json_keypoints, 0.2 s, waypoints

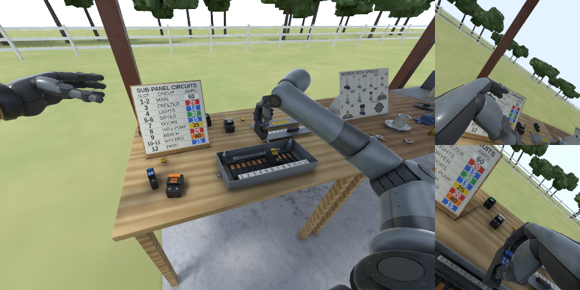R 638 -383 158, 1 0 -100, 100 -3 1, 34, tips 16 20 123, 26 70 124, 6 71 124, -13 42 57. L 587 137 370, 19 -94 -27, -98 -18 -5, 96, tips 17 13 122, 29 -106 123, 6 -107 125, -18 -107 121. Base. Camera 133 -27 496, 76 -24 -61, -30 -95 0
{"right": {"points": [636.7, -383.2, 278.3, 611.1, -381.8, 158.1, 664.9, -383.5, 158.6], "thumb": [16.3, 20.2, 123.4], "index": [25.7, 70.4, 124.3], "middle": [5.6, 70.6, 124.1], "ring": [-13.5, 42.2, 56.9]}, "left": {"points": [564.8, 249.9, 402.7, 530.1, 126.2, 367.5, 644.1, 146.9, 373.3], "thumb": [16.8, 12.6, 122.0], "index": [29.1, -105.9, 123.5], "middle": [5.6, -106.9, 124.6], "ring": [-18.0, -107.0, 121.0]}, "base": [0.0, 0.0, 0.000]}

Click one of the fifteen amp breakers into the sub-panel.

{"right": {"points": [605.5, -424.6, 277.1, 586.8, -423.4, 157.0, 625.6, -424.6, 157.3], "thumb": [20.3, 52.2, 113.3], "index": [24.7, 53.7, 119.4], "middle": [5.6, 55.2, 118.2], "ring": [-13.3, 41.5, 57.4]}, "left": {"points": [564.3, 250.4, 402.9, 529.7, 126.6, 367.6, 643.7, 147.4, 373.4]}}
